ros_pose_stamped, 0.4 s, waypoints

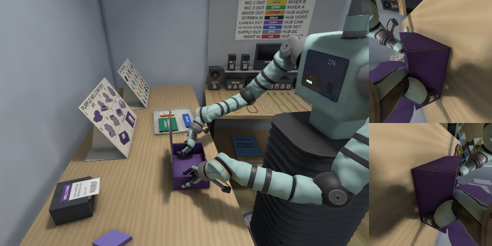R 557 -136 21, 70 -11 -71, 7 99 -9, 3, tips 10 30 103, 17 46 103, 3 46 105. L 562 71 22, 70 8 -71, -3 100 9, 4, tips 10 -30 103, 18 -46 104, 4 -47 104. Base. Camera 601 625 590, -8 -87 -48, -100 10 -2
right_pose: {position: {x: 0.5575, y: -0.1357, z: 0.0205}, orientation: {x: 0.014, y: 0.924, z: -0.054, w: 0.378}}
right_gripper: {position: 0.0034}
right_thumb: {thumb_x: 0.0101, thumb_y: 0.0298, thumb_z: 0.1033}
right_index: {index_x: 0.0166, index_y: 0.0458, index_z: 0.1033}
right_middle: {middle_x: 0.0026, middle_y: 0.0458, middle_z: 0.1048}
left_pose: {position: {x: 0.5616, y: 0.0707, z: 0.0225}, orientation: {x: 0.004, y: 0.923, z: 0.047, w: 0.381}}
left_gripper: {position: 0.0036}
left_thumb: {thumb_x: 0.0105, thumb_y: -0.0303, thumb_z: 0.1033}
left_index: {index_x: 0.0178, index_y: -0.0462, index_z: 0.1040}
left_middle: {middle_x: 0.0036, middle_y: -0.0469, middle_z: 0.1036}
base: {forward: 0.0000, left: 0.0000, turn_left: 0.000}

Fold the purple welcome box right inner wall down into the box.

right_pose: {position: {x: 0.5891, y: -0.1481, z: 0.0198}, orientation: {x: 0.005, y: 0.922, z: -0.049, w: 0.383}}
right_gripper: {position: 0.0000}
right_thumb: {thumb_x: 0.0160, thumb_y: 0.0598, thumb_z: 0.0882}
right_index: {index_x: 0.0166, index_y: 0.0308, index_z: 0.0963}
right_middle: {middle_x: 0.0041, middle_y: 0.0350, middle_z: 0.0993}
left_pose: {position: {x: 0.5869, y: 0.0582, z: 0.0231}, orientation: {x: -0.010, y: 0.923, z: 0.049, w: 0.381}}
left_gripper: {position: 0.0000}
left_thumb: {thumb_x: 0.0166, thumb_y: -0.0602, thumb_z: 0.0872}
left_index: {index_x: 0.0160, index_y: -0.0286, index_z: 0.0950}
left_middle: {middle_x: 0.0040, middle_y: -0.0392, middle_z: 0.0998}
base: {forward: 0.0000, left: -0.0001, turn_left: 0.000}
